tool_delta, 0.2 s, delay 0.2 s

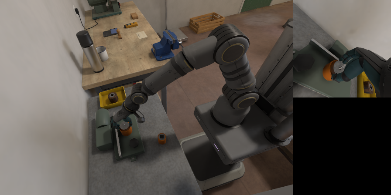R -174 578 325, 0 100 0, -99 0 -12, 45, tips 13 8 105, 19 65 105, 3 66 106. Base. Camera 672, -8 76 64, 99 11 0

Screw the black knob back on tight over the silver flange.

R507497462500500492515t500495500i499510500m500509500 B500500500
